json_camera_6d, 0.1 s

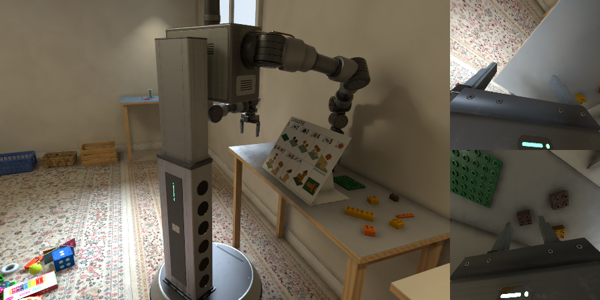R 541 54 1416, -1 95 32, -85 -17 50, 52. L 155 -107 1780, -1 95 32, 75 22 -62, 110. Base. Camera 551, 1 -95 -32
{"right": {"position": [0.541, 0.054, 1.416], "rotation": [-0.527, 0.269, -0.806, -0.850, -0.173, 0.498], "gripper": 0.052}, "left": {"position": [0.155, -0.107, 1.780], "rotation": [0.660, -0.232, 0.714, 0.751, 0.217, -0.624], "gripper": 0.110}, "base": [0.000, 0.000, 0.000]}

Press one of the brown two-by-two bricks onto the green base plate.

{"right": {"position": [0.542, 0.054, 1.417], "rotation": [-0.528, 0.269, -0.806, -0.850, -0.173, 0.498], "gripper": 0.052}, "left": {"position": [0.155, -0.107, 1.780], "rotation": [0.661, -0.232, 0.714, 0.751, 0.217, -0.624], "gripper": 0.110}, "base": [0.000, 0.000, 0.000]}
